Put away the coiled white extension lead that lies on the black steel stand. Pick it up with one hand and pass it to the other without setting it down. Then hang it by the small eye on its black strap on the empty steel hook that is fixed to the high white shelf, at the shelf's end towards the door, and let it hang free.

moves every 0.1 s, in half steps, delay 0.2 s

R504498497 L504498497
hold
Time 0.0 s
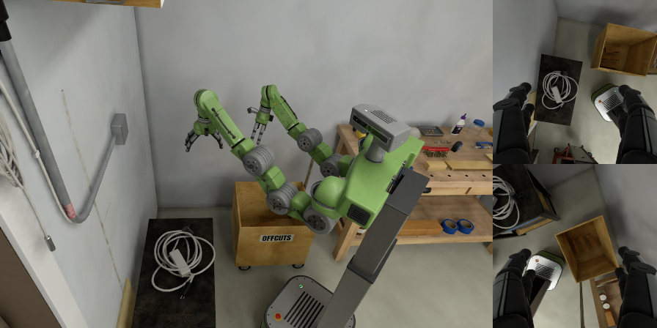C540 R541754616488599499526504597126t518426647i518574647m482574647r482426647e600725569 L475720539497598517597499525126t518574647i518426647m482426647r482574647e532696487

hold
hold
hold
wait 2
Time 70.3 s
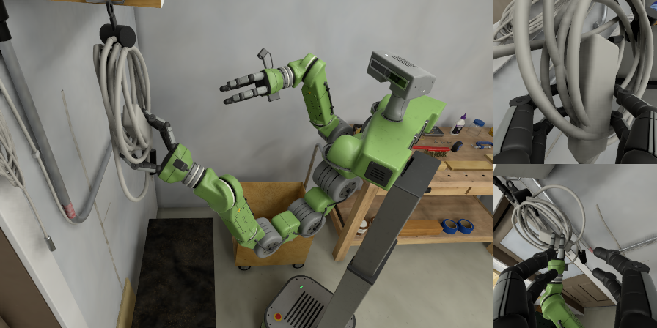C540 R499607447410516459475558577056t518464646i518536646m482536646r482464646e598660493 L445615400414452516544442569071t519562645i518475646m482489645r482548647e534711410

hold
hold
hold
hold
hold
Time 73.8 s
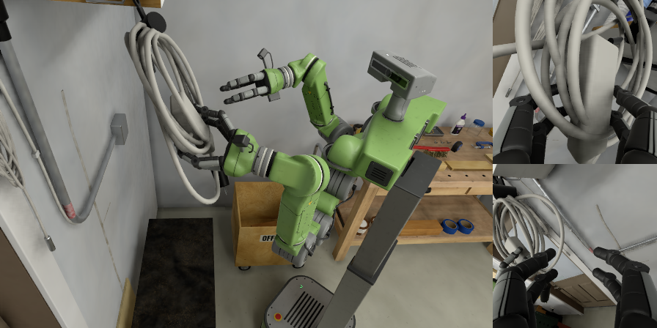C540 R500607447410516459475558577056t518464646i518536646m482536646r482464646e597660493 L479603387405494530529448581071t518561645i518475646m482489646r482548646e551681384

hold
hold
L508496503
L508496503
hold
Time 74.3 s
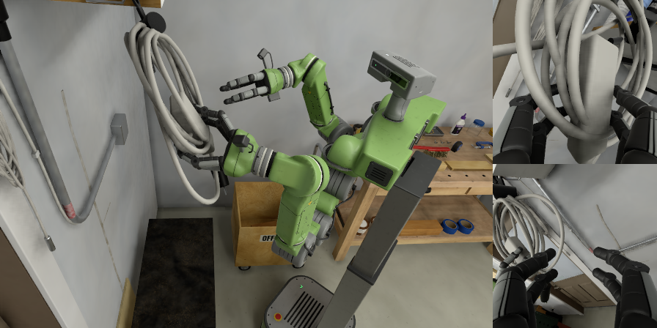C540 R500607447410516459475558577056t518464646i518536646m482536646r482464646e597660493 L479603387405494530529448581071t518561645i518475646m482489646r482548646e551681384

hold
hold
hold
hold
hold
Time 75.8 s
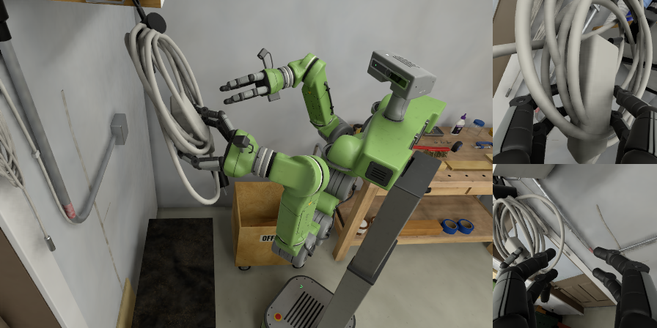C540 R500607447410516459475558577056t518464646i518536646m482536646r482464646e597660493 L479604387405494530529448581071t518561645i518475646m482489646r482548646e551682384

hold
hold
hold
hold
hold
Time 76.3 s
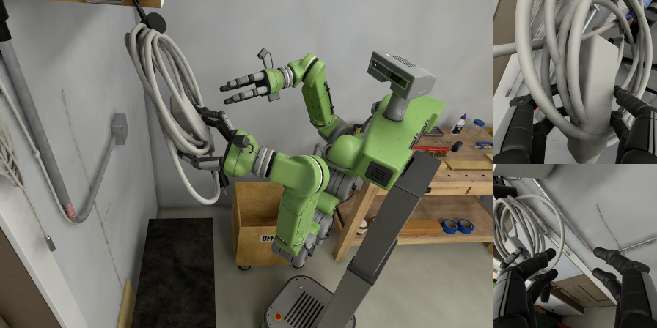C540 R500607447410516459475558577056t518464646i518536646m482536646r482464646e597660493 L479604387405494530529448581071t518561645i518475646m482489646r482548646e551682384

hold
hold
hold
hold
hold
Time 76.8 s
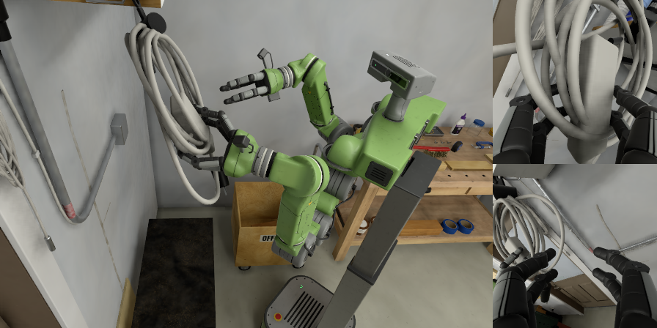C540 R500607447410516459475558577056t518464646i518536646m482536646r482464646e597660493 L479604387405494530529448581071t518561645i518475646m482489646r482548646e551682384

hold
hold
hold
hold
hold
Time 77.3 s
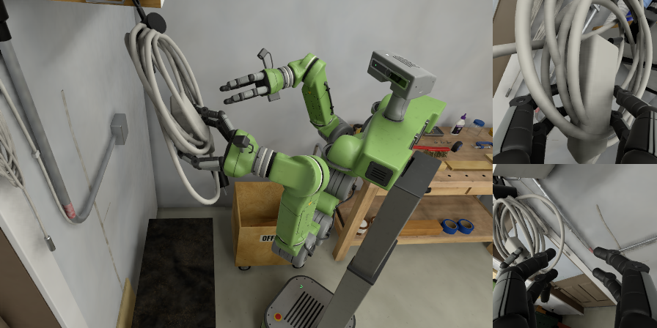C540 R500607447410516459475558577056t518464646i518536646m482536646r482464646e597660493 L479604387405494530529448581071t518561645i518475646m482489646r482548646e551682384

hold
hold
hold
hold
hold
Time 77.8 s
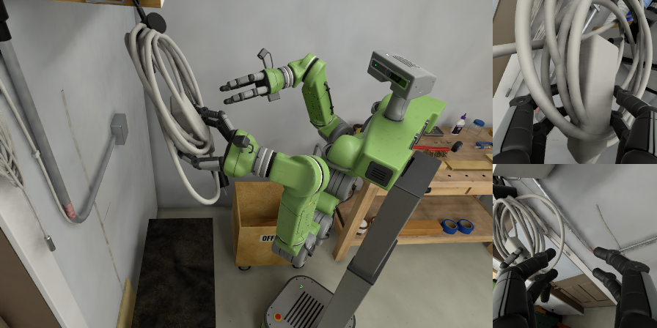C540 R500607447410516459475558577056t518464646i518536646m482536646r482464646e597660493 L479604387405494530529448581071t518561645i518475646m482489646r482548646e551682384

hold
hold
hold
hold
hold
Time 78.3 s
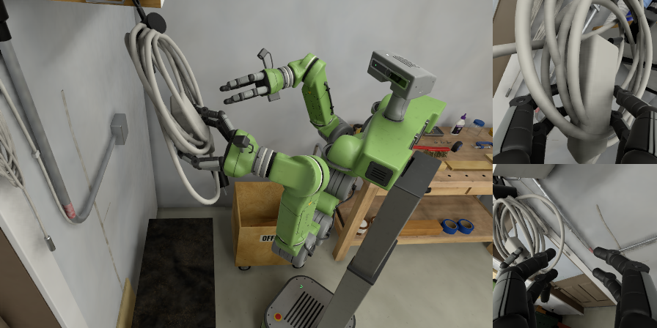C540 R500607447410516459475558577056t518464646i518536646m482536646r482464646e597660493 L479604387405494530529448581071t518561645i518475646m482489646r482548646e551682384

hold
Lt501461498i499538484m499534482r499468497
Li499538484m499534482r499468497
Li499538484m499534482r499468497
Li499538485m499534483r499468498
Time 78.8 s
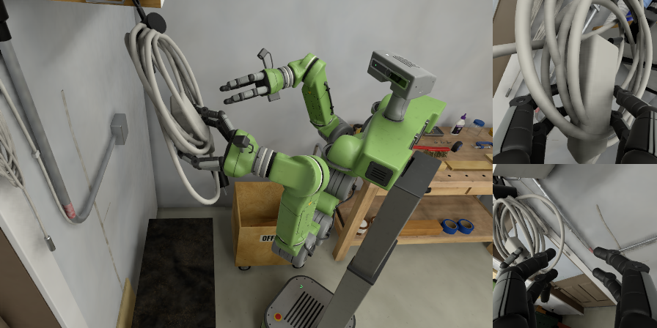C540 R500607447410516459475558577056t518464646i518536646m482536646r482464646e597660493 L479604387405494530529448581071t518561645i518475646m482489646r482548646e551682384

hold
hold
Li499538485m499534482r499468498
hold
hold
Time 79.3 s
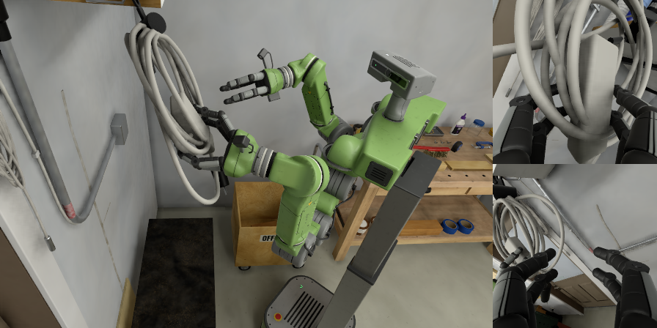C540 R500607447410516459475558577056t518464646i518536646m482536646r482464646e597660493 L479604387405494530529448581071t519561645i518475646m482489646r482548647e551682384

hold
hold
hold
hold
hold
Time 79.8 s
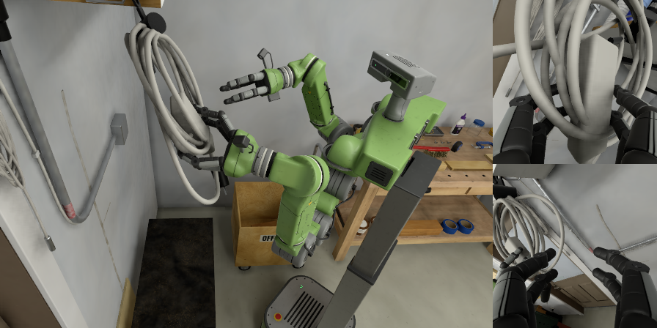C540 R500607447410516459475558577056t518464646i518536646m482536646r482464646e597660493 L479604387405494530529448581071t519561645i518475646m482489646r482548647e551682384

hold
hold
hold
hold
hold
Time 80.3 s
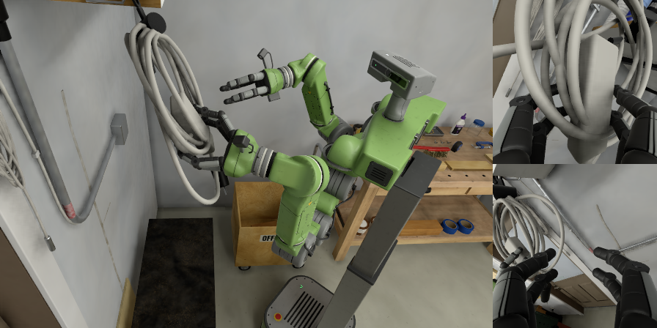C540 R500607447410516459475558577056t518464646i518536646m482536646r482464646e597660493 L479604387405494530529448581071t519561645i518475646m482489646r482548647e551682384

hold
hold
hold
hold
hold
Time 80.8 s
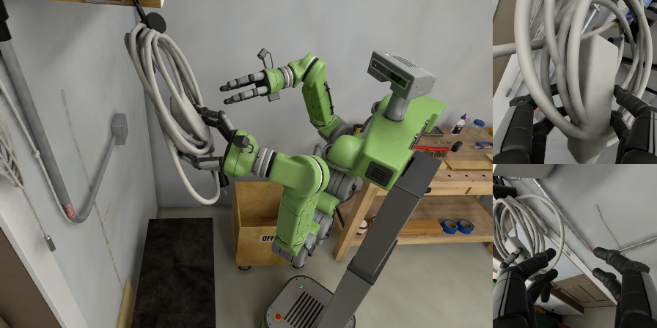C540 R500607447410516459475558577056t518464646i518536646m482536646r482464646e597660493 L479604387405494530529448581071t519561645i518475646m482489646r482548647e551682384

hold
hold
hold
hold
hold
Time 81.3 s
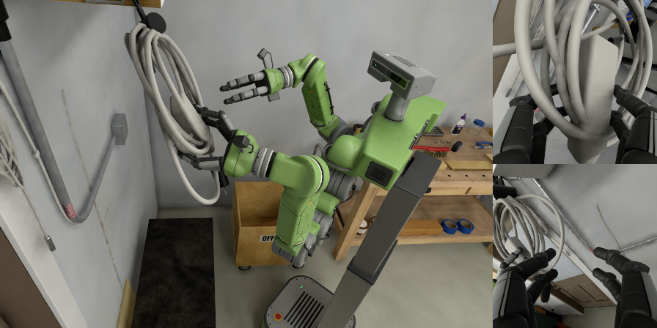C540 R500607447410516459475558577056t518464646i518536646m482536646r482464646e597660493 L479604387405494530529448581071t519561645i518475646m482489646r482548647e551682384

hold
hold
hold
hold
hold
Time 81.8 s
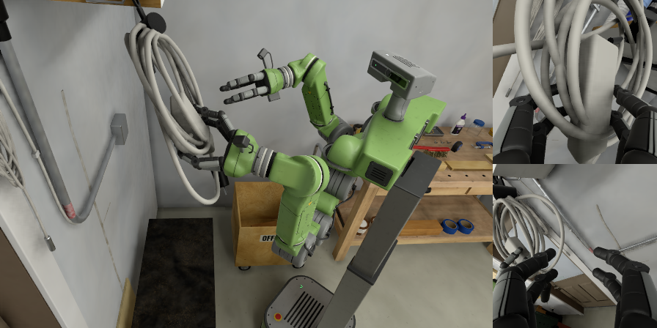C540 R500607447410516459475558577056t518464646i518536646m482536646r482464646e597660493 L479604387405494530529448581071t519561645i518475646m482489646r482548647e551682384

hold
L504490499
L501488496
L498490495
L495494496
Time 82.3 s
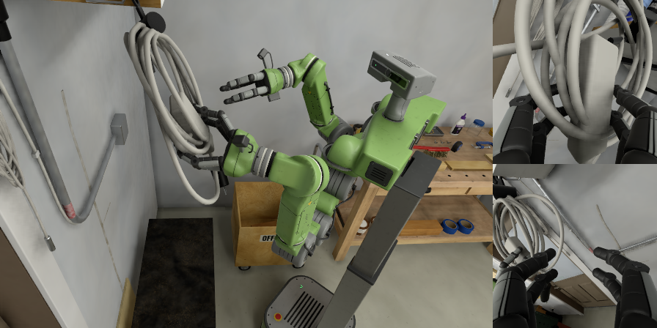C540 R500607447410516459475558577056t518464646i518536646m482536646r482464646e597660493 L479603387405494530529448581071t519561645i518475646m482489646r482548647e551681384

L494494500
L493494502
L493494502
L495494502
L496498501
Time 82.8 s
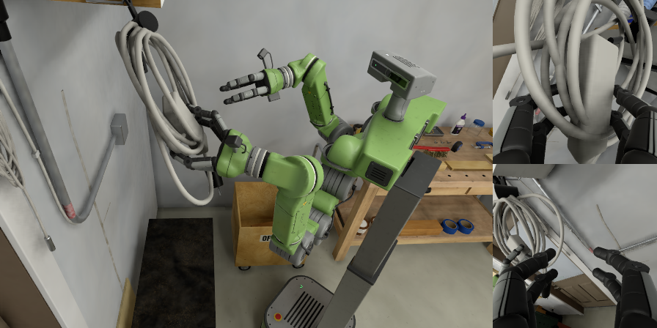C540 R500607447410516459475558577056t518464646i518536646m482536646r482464646e597660493 L475603386405494530529448581071t519561645i518475646m482489646r482548647e549680385

L496502501
L494502500
L493502502503500503500
L487508512506500508500
L479516524510498514500
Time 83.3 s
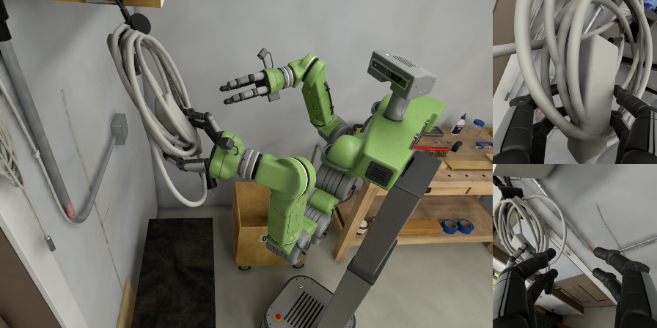C540 R500607447410516459475558577056t518464646i518536646m482536646r482464646e597660493 L472604386405493530529448581071t519561645i518475646m482489646r482548647e547681386

L467522533513496517500
L460524541515496522500
L454524546517496525500
L453522545519496526500
L453518543517496525500
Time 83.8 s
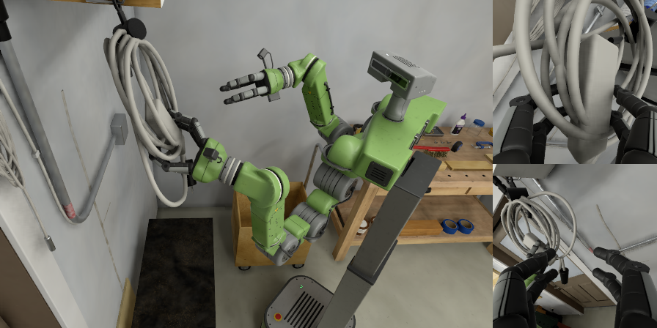C540 R500607447410516459475558577056t518464646i518536646m482536646r482464646e597660493 L462611393406476526535445576071t519561645i518475646m482489646r482548647e542695394

L454514541515496522500
L460512535514496520500
L467512527511496517500
L480510514m500536479
hold
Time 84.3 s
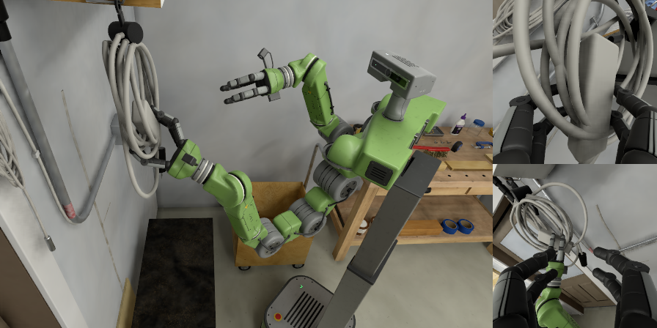C540 R500607448410516459475558577056t518464646i518536646m482536646r482464646e597660493 L449615404413454517544442569070t519561645i518475646m482489646r482548647e535711410

Lm500535481
hold
hold
hold
hold
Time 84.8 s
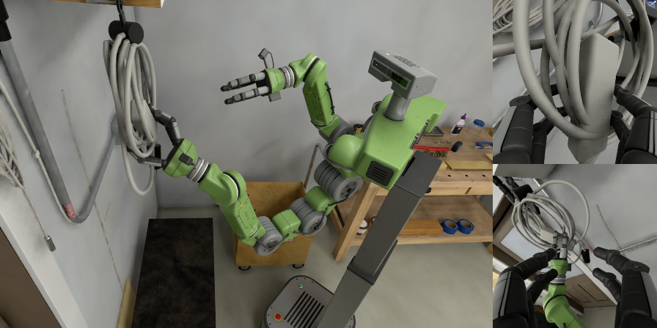C540 R500607447410516459475558577056t518464646i518536646m482536646r482464646e597660493 L448615405414452516545442568070t519562645i518475646m482490645r482548647e534712413

hold
hold
hold
hold
hold
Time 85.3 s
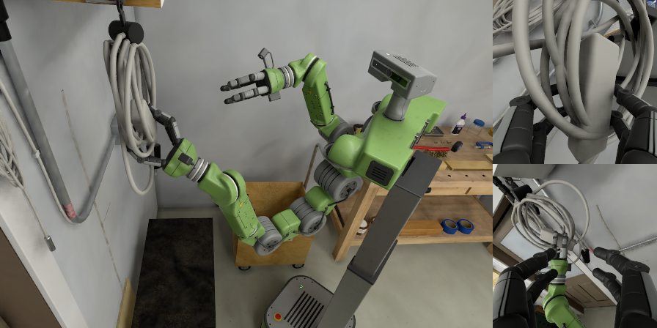C540 R500607448410516459475558577056t518464646i518536646m482536646r482464646e597660493 L447615405414452516545442568070t519562645i518475646m482490645r482548647e534712413

hold
hold
hold
hold
hold
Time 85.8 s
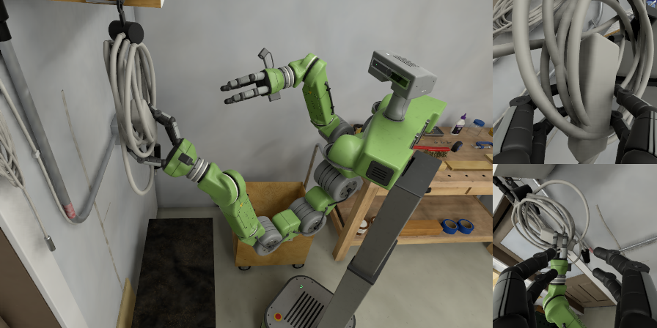C540 R500607448410516459475558577056t518464646i518536646m482536646r482464646e597660493 L447615405414452516545442568070t519562645i518475646m482490645r482548647e534712413

hold
hold
hold
hold
hold
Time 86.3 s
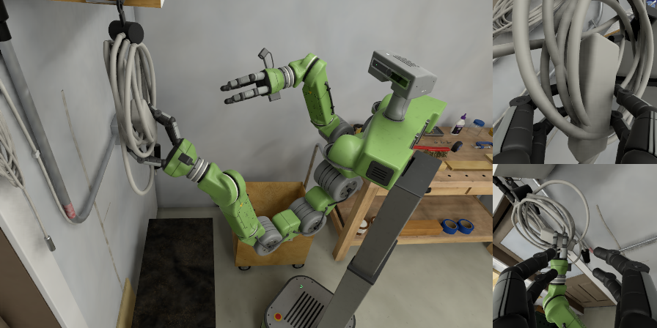C540 R500607448410516459475558577056t518464646i518536646m482536646r482464646e597660493 L447615405414452516545442568070t519562645i518475646m482490645r482548647e534712413

hold
hold
hold
hold
hold
hold
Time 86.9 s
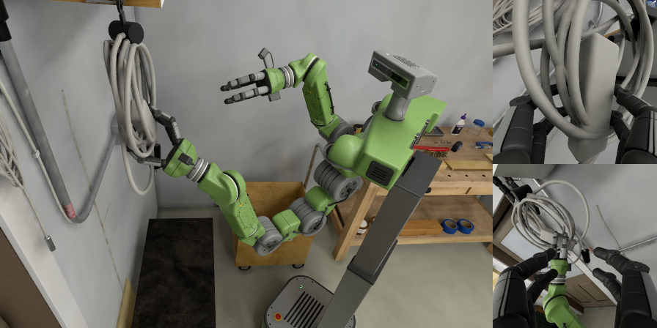C540 R500607448410516459475558577056t518464646i518536646m482536646r482464646e597660493 L447615405414452516545442568070t519562645i518475646m482490645r482548647e534712413

hold
hold
hold
hold
hold
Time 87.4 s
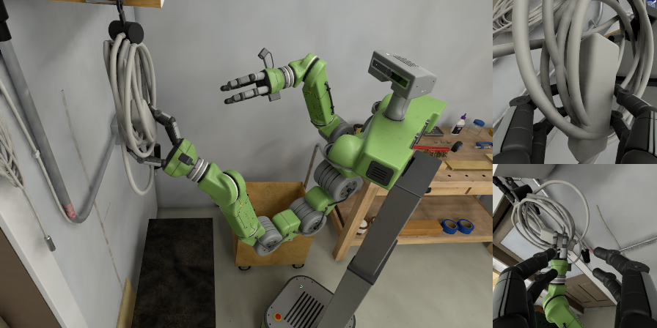C540 R500607448410516459475558577056t518464646i518536646m482536646r482464646e597660493 L447615405414452516545442568070t519562645i518475646m482490645r482548647e534712413

hold
hold
hold
Lt499461498i501538484m501535481r501467497
hold
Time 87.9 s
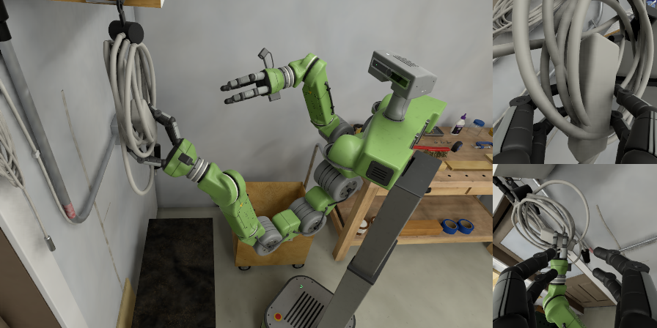C540 R500607448410516459475558577056t518464646i518536646m482536646r482464646e597660493 L447615405414452516545442568070t519562645i518475646m482490645r482548647e534712413

Li501538484m501535481r501467497
Li501538485m501535481r501467497
Li501538485m501535481r501467497
Li501538485m501535481r501467497
Li501538484m501535481r501467497
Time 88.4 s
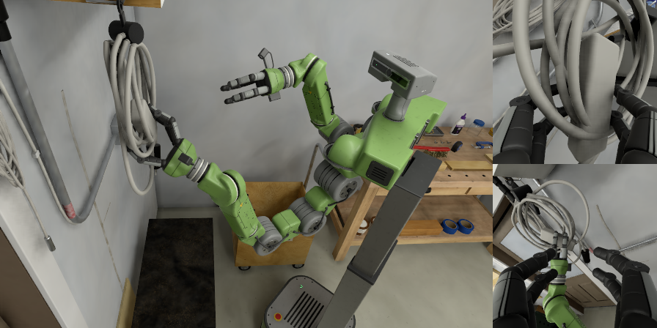C540 R500607448410516459475558577056t518464646i518536646m482536646r482464646e597660493 L447615405414452516545442568070t519562645i518475646m482490645r482548647e534712413

Li501538484m501535481r501467497
Li501538485m501535481r501467498
Li501538485m501535481r501467497
Li501538485m501535481r501467497
Li501538484m501535481r501467497
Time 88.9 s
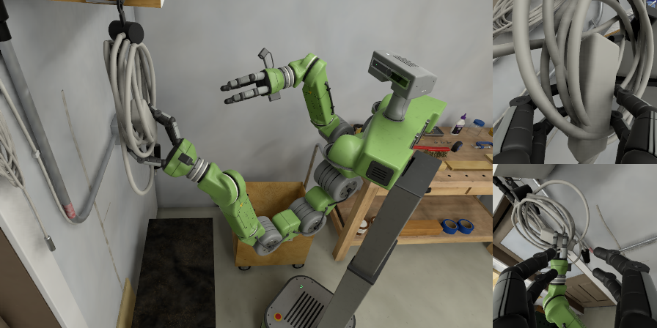C540 R500607448410516459475558577056t518464646i518536646m482536646r482464646e597660493 L447615405414452516545442568070t519562645i518475646m482490645r482548647e534712413

Li501538485m501535481r501467498
Li501538485m501535481r501467497
Li501538485m501535481r501467497
Li501538485m501535481r501467497
Li501538485m501535481r501467498
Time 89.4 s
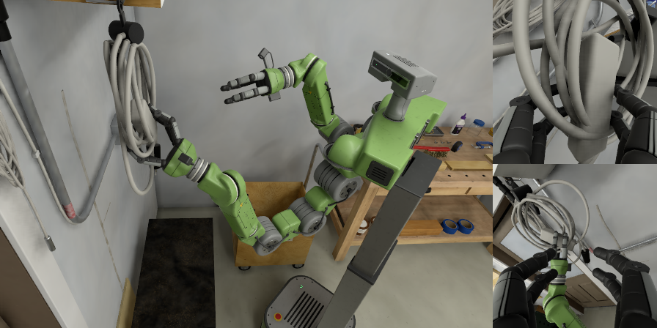C540 R500607448410516459475558577056t518464646i518536646m482536646r482464646e597660493 L447615405414452516545442568070t519562645i518475646m482490645r482548647e534712413

Li501538485m501535481r501467498
Li501538485m501535481r501467497
Li501538485m501535481r501467497
L501510496t499478501i501522493m501521491r501482500
Lt500498500i500503500m500503500r500498501
Lt500501500i500500501m500500501r500500501
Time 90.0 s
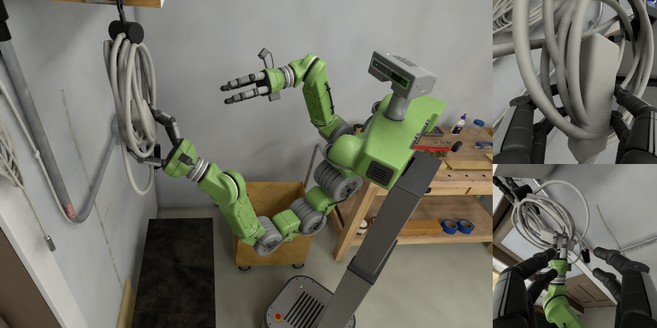C540 R500607448410516459475558577056t518464646i518536646m482536646r482464646e597660493 L447615405414452516545442568070t519562645i518475646m482490645r482548647e534712413

Lt500501500i500499500m500499500r500500501
Li500498500m500499499r500499500
Lt500501500i500498499m500498499r500499500
L503502497498500499500t500502501i500487500m500487500r500506500
Lt500505502i500476500m500476501r500514500
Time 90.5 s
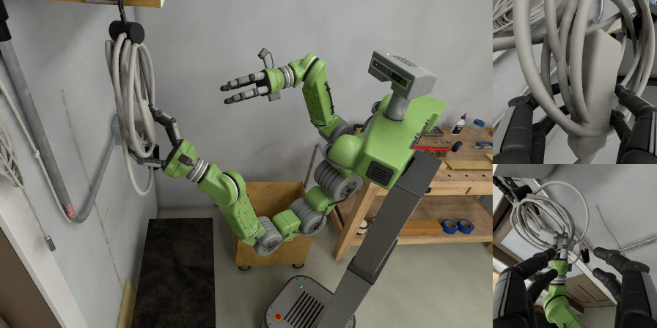C540 R500607448410516459475558577056t518464646i518536646m482536646r482464646e597660493 L447616405414452516544442568076t519565644i518473646m482488646r482553647e534713413

Lt500507502i500469501m500468501r500522499
Li500471500m500464500r500525496
Lt499504501i500479500m500466500r500511499
Lt499503500i500489499m500475499r500501500
hold
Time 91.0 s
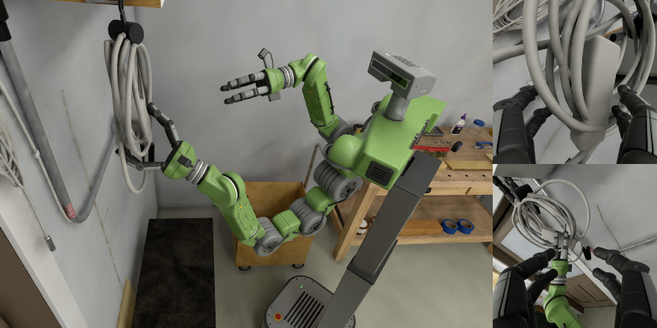C540 R500607447410516459475558577056t518464646i518536646m482536646r482464646e597660493 L447616405413453516544443569113t519573646i518443648m482457647r482574646e535713413

Lt500500501m500494499r500495501
Lt500497501r500496501
Lt500495500r500496500
L511500500t500495500r500496500
L518504498t500496500r500496500
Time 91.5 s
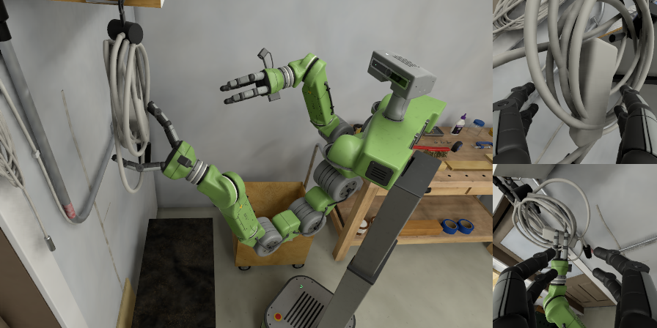C540 R500607448410516459475558577056t518464646i518536646m482536646r482464646e597660493 L447616405413453516544443569126t518575647i518432647m482433647r482573647e535713413

L529510497t500497500
L540516495
L550524490
L561532489
L565538489
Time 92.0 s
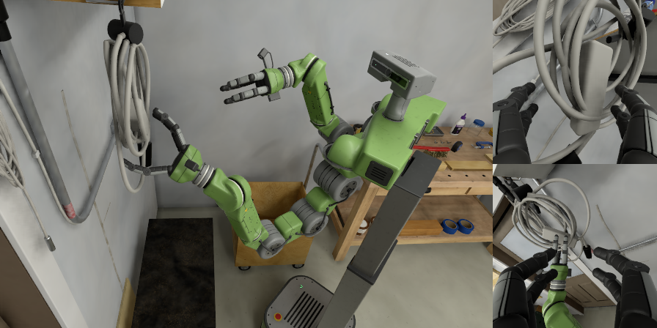C540 R500607448410516459475558577056t518464646i518536646m482536646r482464646e597660493 L452619404413453516544443569119t518568647i518432647m482432647r482568647e538716412

L565542489
L563546490
L558550491
L556552490
L558552491
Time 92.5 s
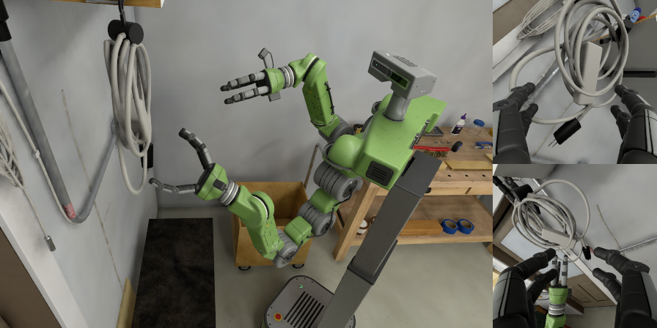C540 R500607447410516459475558577056t518464646i518536646m482536646r482464646e597660493 L468630401413453516544442569119t518568647i518432647m482432647r482568647e551728413

L554546491
L542534494
L527522495
L513510498
hold
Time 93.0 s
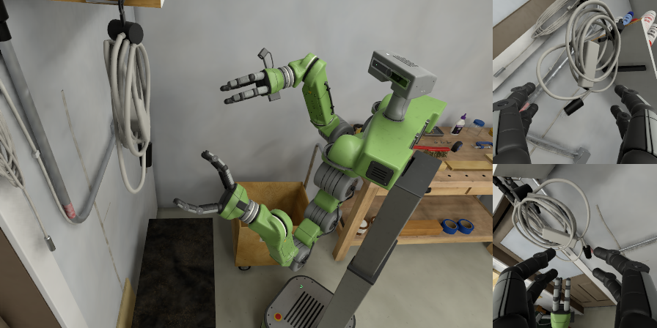C540 R500607448410516459475558577056t518464646i518536646m482536646r482464646e597660493 L482643398413453516544442569119t518568647i518432647m482432647r482568647e564739417

hold
hold
hold
hold
L503498499
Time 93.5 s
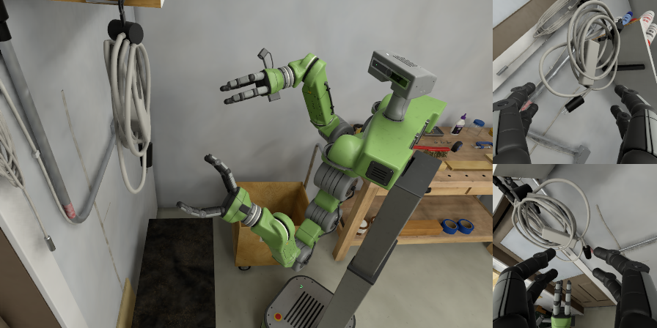C540 R500607447410516459475558577056t518464646i518536646m482536646r482464646e597660493 L483645398413453516544443569119t518568647i518432647m482432647r482568647e566740417

hold
hold
hold
hold
hold
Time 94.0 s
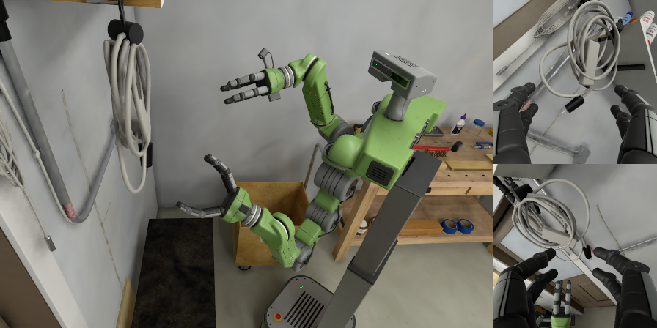C540 R500607448410516459475558577056t518464646i518536646m482536646r482464646e597660493 L482645398413453516544443569119t518568647i518432647m482432647r482568647e565739417

hold
hold
hold
hold
hold
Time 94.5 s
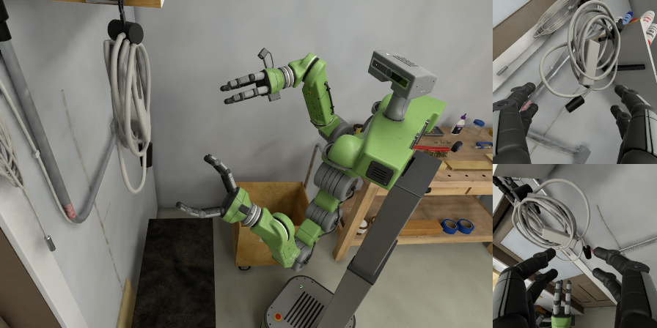C540 R500607448410516459475558577056t518464646i518536646m482536646r482464646e597660493 L482645398413453516544443569119t518568647i518432647m482432647r482568647e565739417

hold
hold
hold
hold
hold
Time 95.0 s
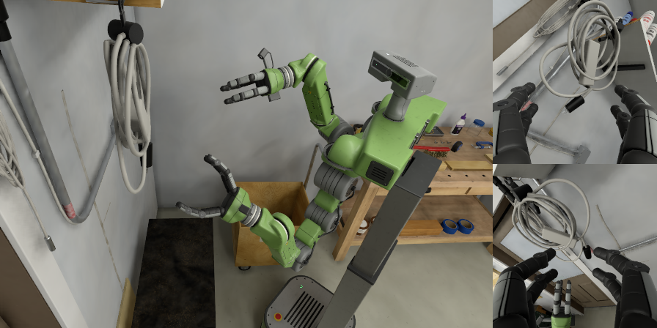C540 R500607448410516459475558577056t518464646i518536646m482536646r482464646e597660493 L482645398413453516544443569119t518568647i518432647m482432647r482568647e565739417

hold
hold
hold
hold
hold
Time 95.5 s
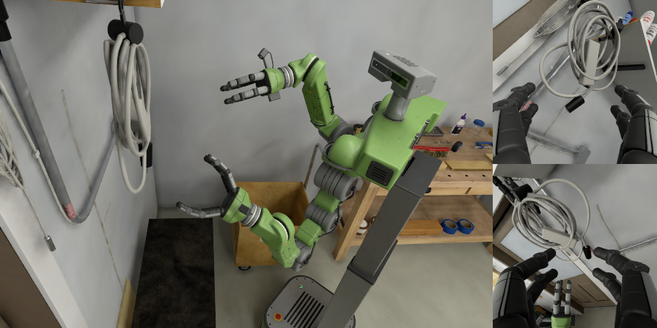C540 R500607448410516459475558577056t518464646i518536646m482536646r482464646e597660493 L482645398413453516544443569119t518568647i518432647m482432647r482568647e565739417

hold
hold
hold
hold
hold
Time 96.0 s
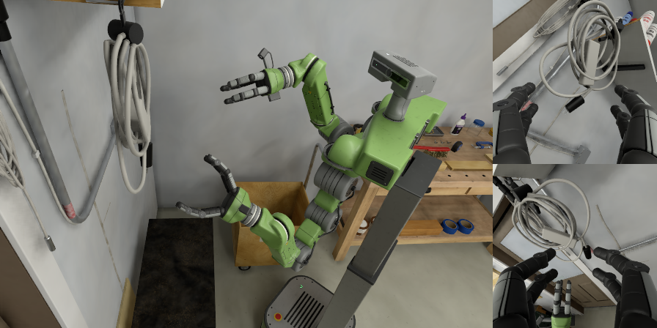C540 R500607448410516459475558577056t518464646i518536646m482536646r482464646e597660493 L482645398413453516544443569119t518568647i518432647m482432647r482568647e565739417

hold
hold
hold
hold
hold
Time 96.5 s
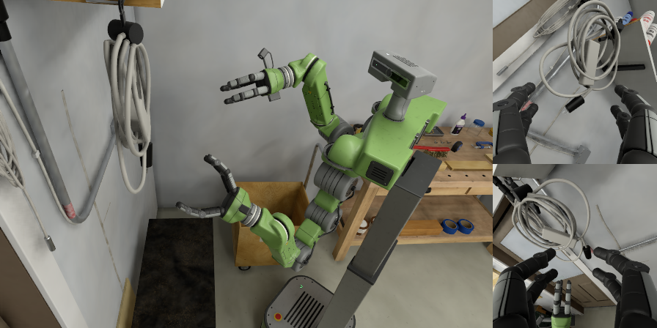C540 R500607448410516459475558577056t518464646i518536646m482536646r482464646e597660493 L482645398413453516544443569119t518568647i518432647m482432647r482568647e565739417

hold
hold
hold
hold
hold
